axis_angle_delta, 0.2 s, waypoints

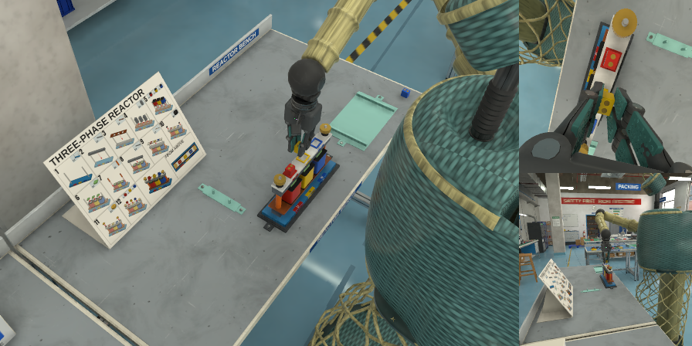R 470 -42 207, 1 1 -100, 99 16 1, 17. Base. Camera -100 744 1253, 43 -47 -77, -74 -68 0

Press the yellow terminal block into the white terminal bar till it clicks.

position: -0.7 -1.2 -1.9; rotation: -0.19 0.24 -0.95 1.6; gripper: 0.7
base: 0.0 0.0 0.0
